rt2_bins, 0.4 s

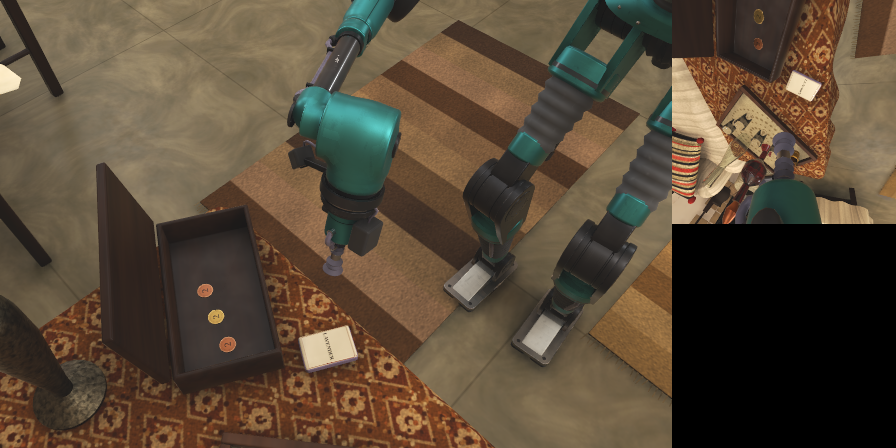R 522 -105 209, 33 7 -94, -94 -8 -34, 40. Camera 766 141 783, -42 -41 -81, -70 71 0

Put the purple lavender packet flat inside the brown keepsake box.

0 128 128 97 128 128 128 0
